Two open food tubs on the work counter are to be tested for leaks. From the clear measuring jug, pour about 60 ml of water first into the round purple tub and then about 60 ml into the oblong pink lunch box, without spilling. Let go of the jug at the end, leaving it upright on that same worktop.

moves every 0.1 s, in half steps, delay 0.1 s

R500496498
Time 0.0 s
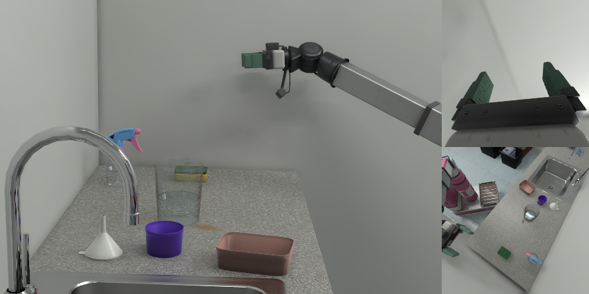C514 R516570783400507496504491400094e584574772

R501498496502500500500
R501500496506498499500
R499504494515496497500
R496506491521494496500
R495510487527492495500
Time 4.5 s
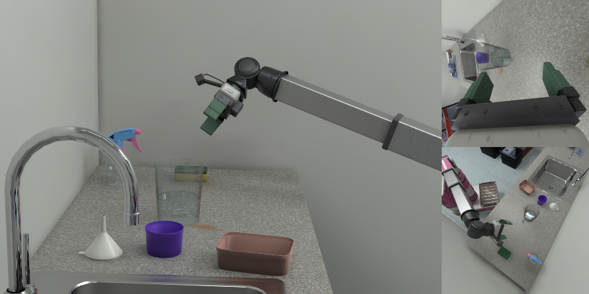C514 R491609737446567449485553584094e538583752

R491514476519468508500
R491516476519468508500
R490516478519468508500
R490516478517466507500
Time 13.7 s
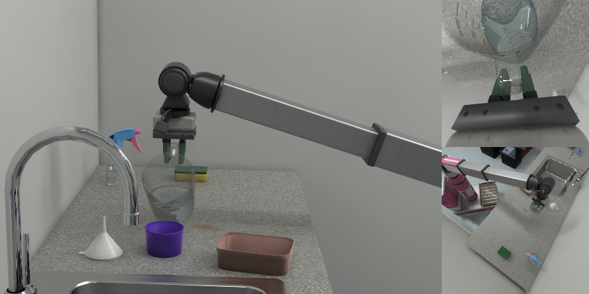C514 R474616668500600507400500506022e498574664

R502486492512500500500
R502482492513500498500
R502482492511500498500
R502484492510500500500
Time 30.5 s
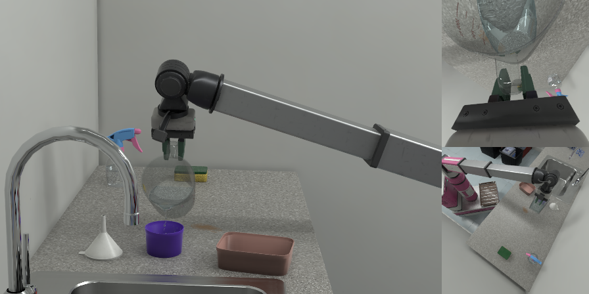C514 R474613665502596527400500505022e497572652

hold
hold
hold
hold
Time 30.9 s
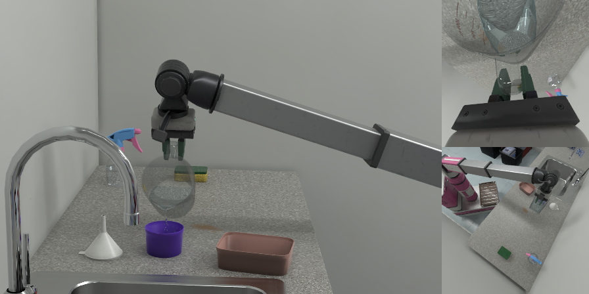C514 R474613665502596527400500505022e497572652

hold
hold
hold
R502496502496500501500
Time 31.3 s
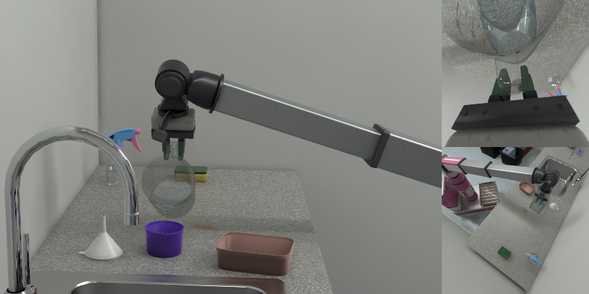C514 R474613665502596526400500505022e497572652

R501500506489500502500
R502506509484500501500
R502508509482500500500
R503508507485500501500
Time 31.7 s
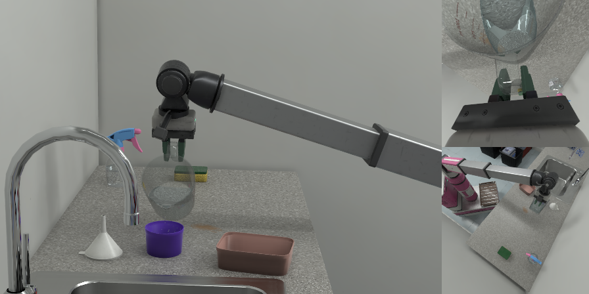C514 R474615667501599515400500505022e497573658

R501506506487500502500
R501504504490500500500
R502500502492500500500
R502498500494500501500
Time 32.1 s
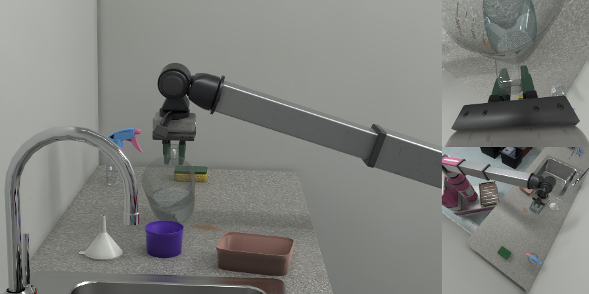C514 R474617668501600510400500506022e498574663

R502496500494500501500
hold
R502494498496500501500
R502488498
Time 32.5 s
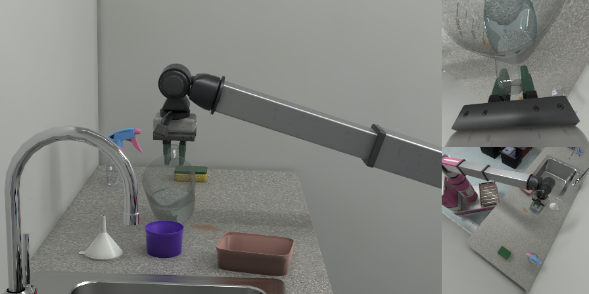C514 R474617669500600507400500506022e498574664

R505482497498498500500
R511476494498494500500
R520472490498490500500
R538472485498486500500
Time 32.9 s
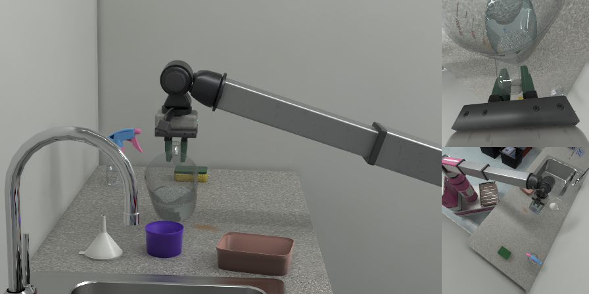C514 R476614668500600506400500502022e500571664

R551478480500482500500
R562488476500482502500
R567494473498482502500
R569498473498484500500
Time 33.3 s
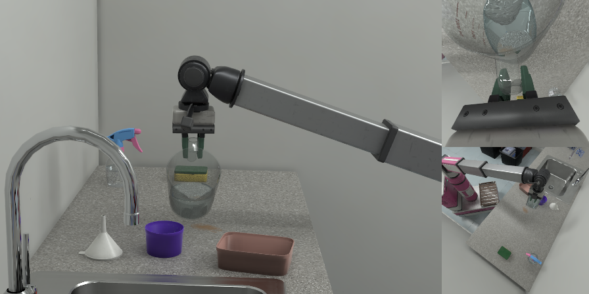C514 R488612664499600506401500489022e512570660

R569498473498486500500
R569498473500486500500
R566498475500488500500
R560500475498494500500
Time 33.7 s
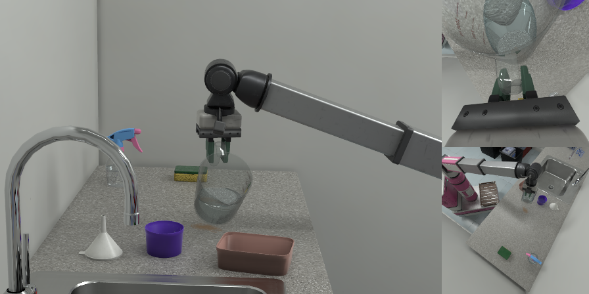C514 R504613658499600506402500478022e526571655

R551502480
R540504484
R531506488
R520506492
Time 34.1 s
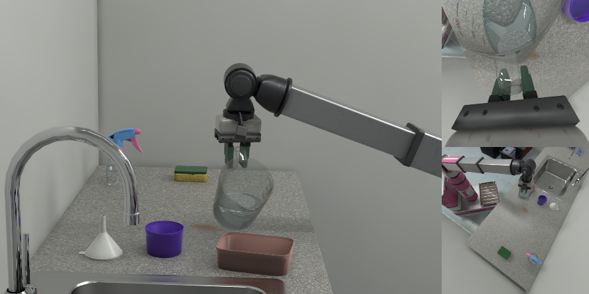C514 R511615655499600506402500478022e535574653

R511504494
hold
hold
hold
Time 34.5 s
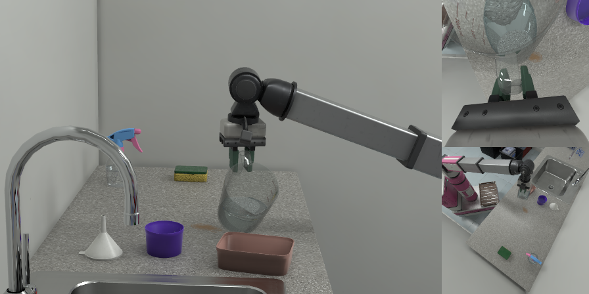C514 R512617655499600506402500478022e536575652

hold
hold
hold
hold
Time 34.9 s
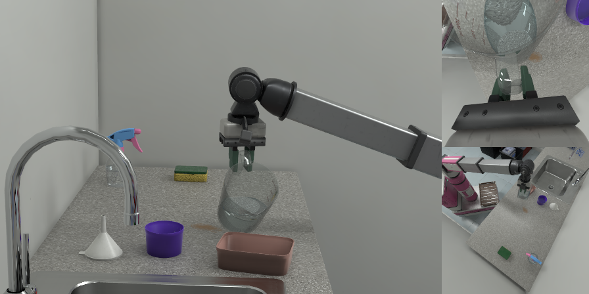C514 R512617655499600506402500478022e536575652

hold
hold
hold
hold
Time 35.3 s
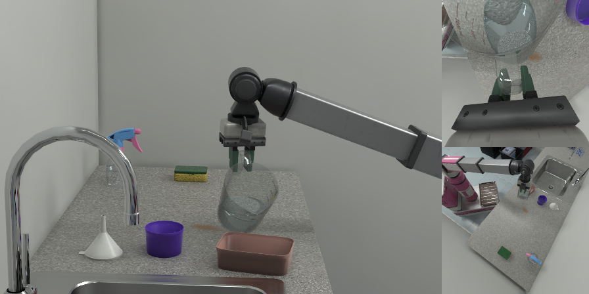C514 R512617655499600506402500478022e536575652

hold
R503494496500500500500
R503494496504500501500
R501490494508500502500
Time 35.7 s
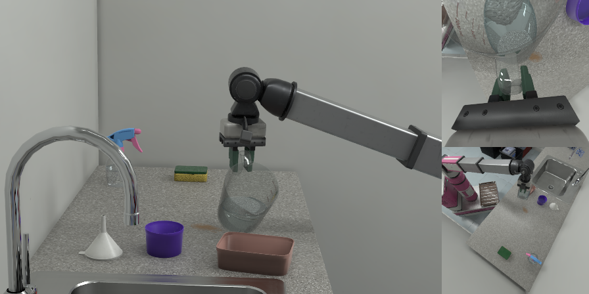C514 R512617655498600507402500478022e537575652

R502486492510500502500
R502486488510500502500
R504486489512500502500
R504486489512500502500
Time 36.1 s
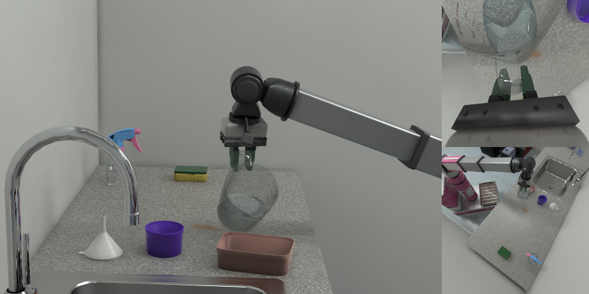C514 R513615653497599516402500478022e538574646

R504486489511500504500
R502488488511500504500
R504488489512500502500
R504488489510500502500
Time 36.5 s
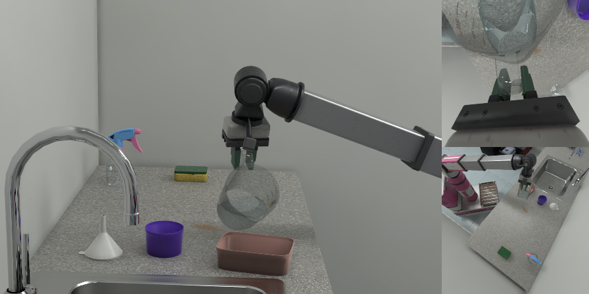C514 R513614651494597525402500478022e539574641

R504488489510500502500
R502490492
R501492494504500501500
hold
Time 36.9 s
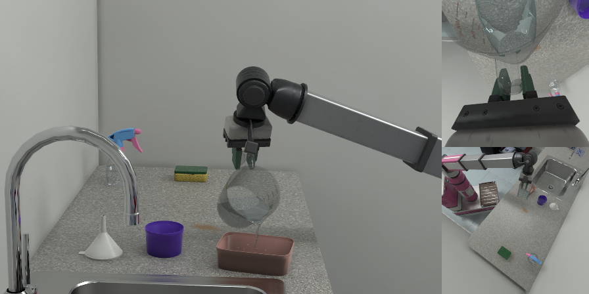C514 R513613650493595531402500478022e540573637

hold
hold
hold
hold
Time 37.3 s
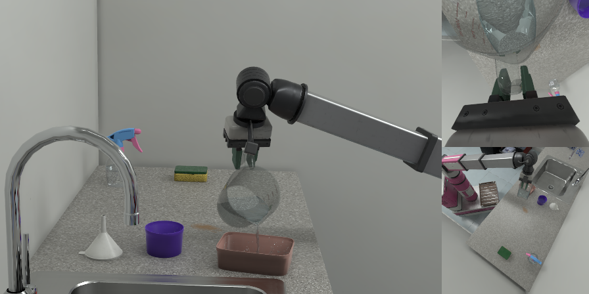C514 R513613650493595531402500478022e540573637

hold
hold
hold
hold
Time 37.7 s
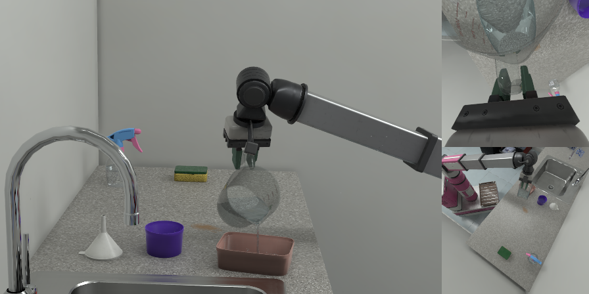C514 R513613650493595531402500478022e540573637

hold
hold
hold
hold
